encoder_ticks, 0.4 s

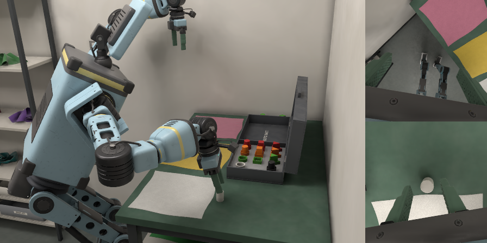R joints 148 99 -116 123 75 -83 56, 396 -508 60, 22 -12 -97, -51 -86 -1, 47. L joints 169 27 -111 73 129 -106 44, 518 193 393, 1 0 -100, 0 -100 0, 110. Torso joints 344. Base. Camera -47 -1478 718, 30 88 -37, 94 -34 -5
3730,3171,723,3445,2899,1100,2684,47,3976,2351,789,2874,3517,847,2544,110,344,0,0,2048

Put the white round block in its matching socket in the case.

3698,3166,700,3438,2873,1150,2693,47,3975,2351,789,2874,3517,847,2544,110,344,0,0,2048
